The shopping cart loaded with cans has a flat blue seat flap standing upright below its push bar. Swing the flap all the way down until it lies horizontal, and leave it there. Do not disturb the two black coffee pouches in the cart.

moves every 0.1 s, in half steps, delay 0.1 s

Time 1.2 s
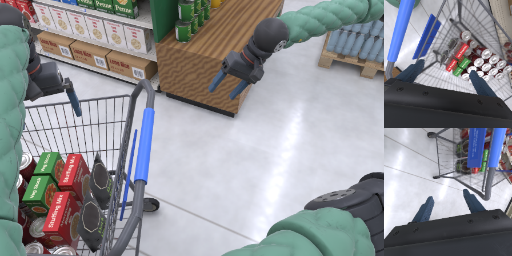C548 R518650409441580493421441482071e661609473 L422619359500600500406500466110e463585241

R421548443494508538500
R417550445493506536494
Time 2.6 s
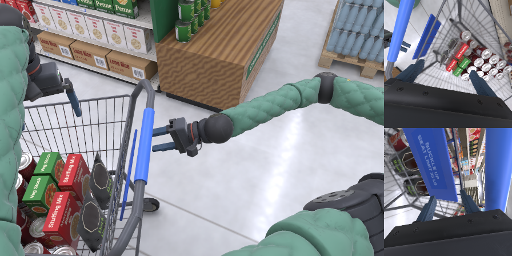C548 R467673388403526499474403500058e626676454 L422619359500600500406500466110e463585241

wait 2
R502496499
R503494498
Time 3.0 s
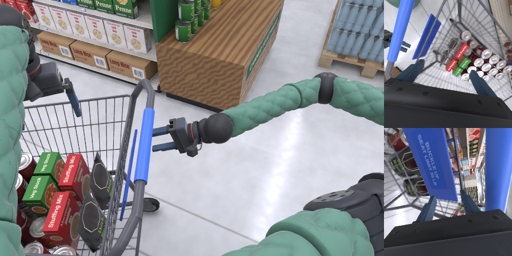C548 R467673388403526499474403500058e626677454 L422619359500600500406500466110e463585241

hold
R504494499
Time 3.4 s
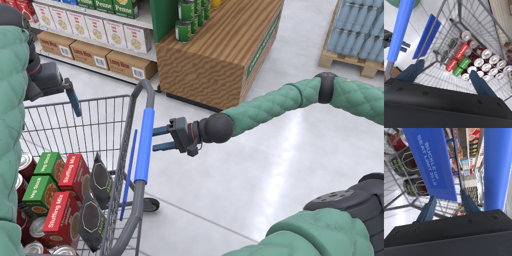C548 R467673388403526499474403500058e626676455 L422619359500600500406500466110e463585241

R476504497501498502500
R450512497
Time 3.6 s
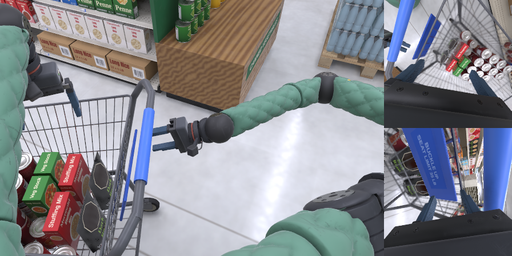C548 R465673388403526498474403500058e625677454 L422619359500600500406500466110e463585241

R443514497
R451512499
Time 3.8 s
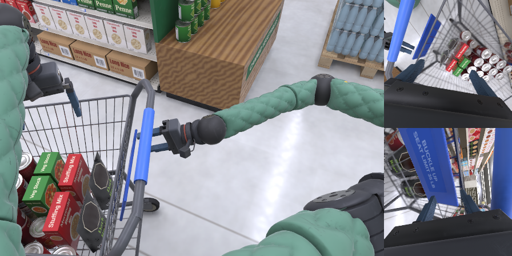C548 R458676388403526498474403499058e620677451 L422619359500600500406500466110e463585241

R472510497
R487508499500500500496
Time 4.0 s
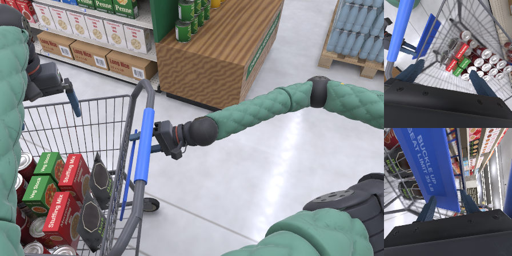C548 R454677388403526498474403499058e618677449 L422619359500600500406500466110e463585241

R506504498
R519502499500500500487
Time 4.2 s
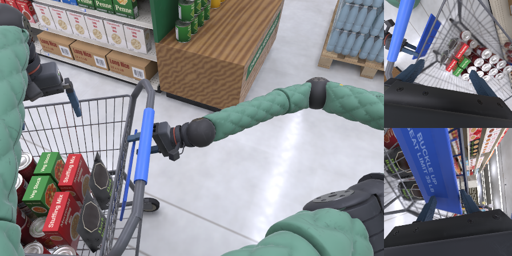C548 R455678388403526498474403499054e618678449 L422619359500600500406500466110e463585241

R532506500
R539510500502500499490e525540498
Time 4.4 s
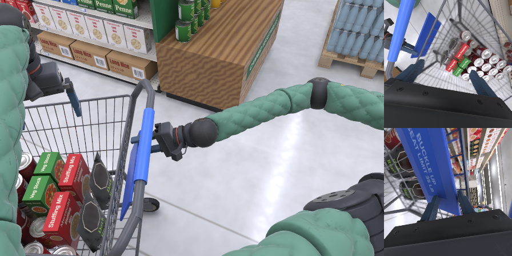C548 R458679388403526498474403500045e620679450 L422619359500600500406500466110e463585241

R540514499e530564487
R539520498500500500491e530580477
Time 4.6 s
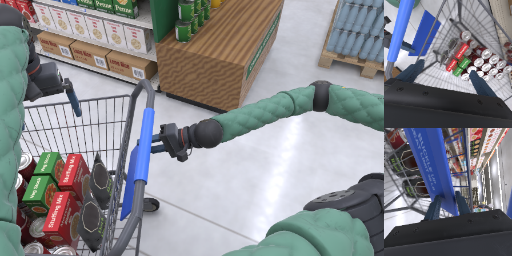C548 R462680388404526498474404499035e624686449 L422619359500600500406500466110e463585241

R536528500e532596464
R534534501501500502493e534606453
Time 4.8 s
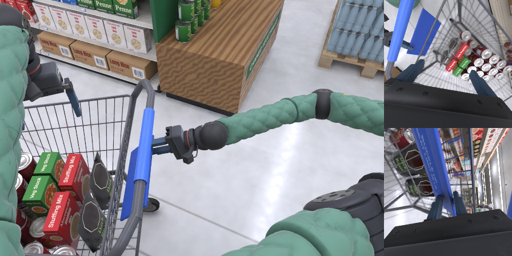C548 R466684388404526498474404499026e628696446 L422619359500600500406500466110e463585241

R531540499e531606443
R528546498e530606434
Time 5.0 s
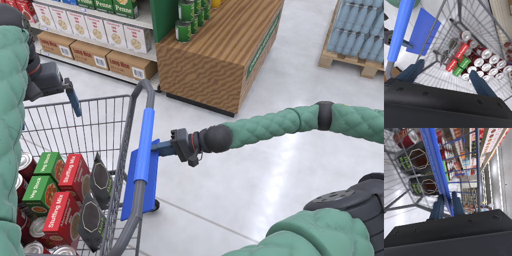C548 R469688388403526498474403499019e632708440 L422619359500600500406500466110e463585241

R523546499e528596433
R519542499e522580439
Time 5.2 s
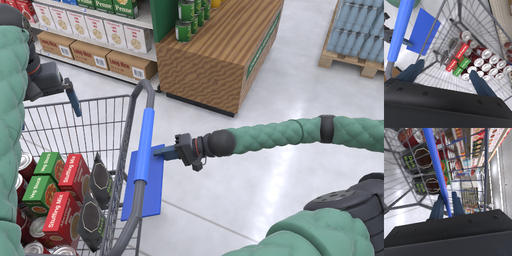C548 R471694388403526498474403498019e636719433 L422619359500600500406500466110e463585241

R512534499e514558449
R507526500498502501497e509542460
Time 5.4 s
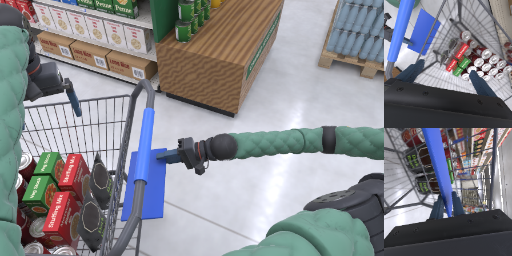C548 R473698388403526498474403499019e638725428 L422619359500600500406500466110e463585241

R504512499e502520477
R503502501500500500500e497506492
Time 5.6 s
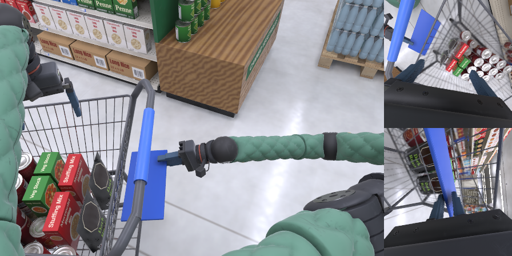C548 R473700388403525498475403499017e639728425 L422619359500600500406500466110e463585242

hold
hold
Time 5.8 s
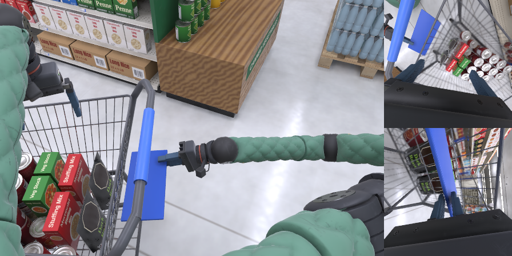C548 R473700388403526498474403499017e639728425 L422619359500600500406500466110e463585242

R502498499
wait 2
R509496499500500500540
R521492498500500500540
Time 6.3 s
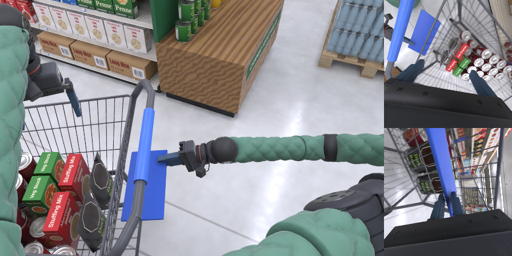C548 R473700388403526498474403499017e640729425 L422619359500600500406500466110e463585242

R540486499500500500540
R558482500500500500540
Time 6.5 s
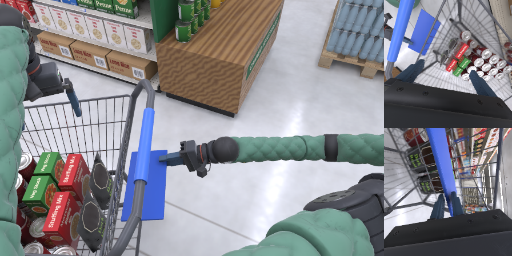C548 R476699388403526498474403499038e643729426 L422619359500600500406500466110e463585242

R572482500500500500540
R584480499500500500540
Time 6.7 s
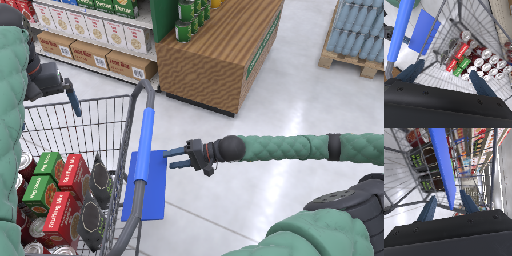C548 R483698389403526498474403499069e648730427 L422619359500600500406500466110e463585241

R587480500500500500530
R579482500
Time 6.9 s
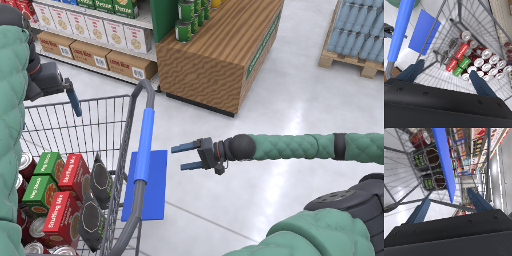C548 R492696389403526498474403499108e656731429 L422619359500600500406500466110e463585241

R560484500
R540488499
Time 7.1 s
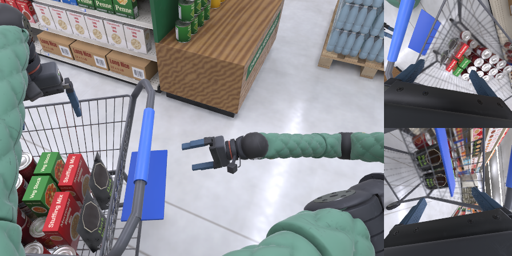C548 R500694389403526498474403499110e661732430 L422619359500600500406500466110e463585241

R521492498
hold
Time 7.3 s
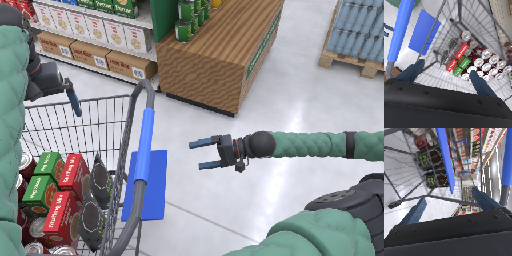C548 R503693389403526498474403499110e663732431 L422619359500600500406500466110e463585242

hold
hold
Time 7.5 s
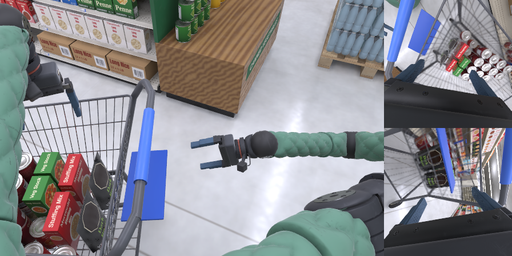C548 R503693389403526498474403500110e663732431 L422619359500600500406500466110e463585242

R503498501
hold
hold
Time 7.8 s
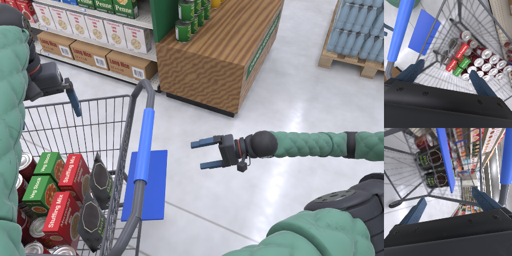C548 R504693389403526498474403500110e663732431 L422619359500600500406500466110e463585242

hold
hold
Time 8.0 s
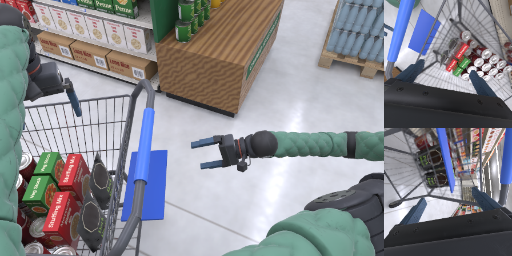C548 R504693389403526498474403500110e663732431 L422619359500600500406500466110e463585242

hold
hold
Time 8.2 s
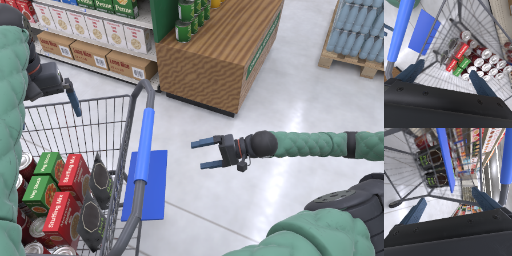C548 R504693389403526498474403499110e663732431 L422619359500600500406500466110e463585242

hold
hold
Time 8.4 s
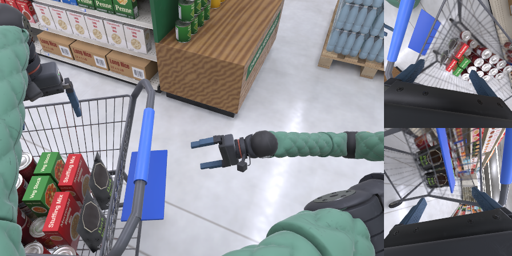C548 R504693389403526498474403499110e663732431 L422619359500600500406500466110e463585242

hold
hold
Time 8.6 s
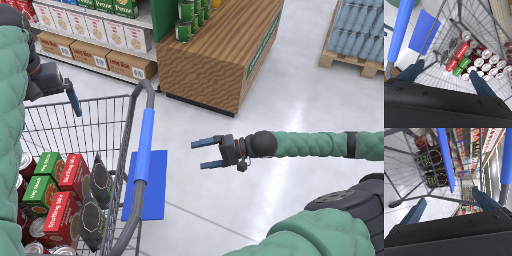C548 R504693389403526498474403499110e663732431 L422619359500600500406500466110e463585242

done
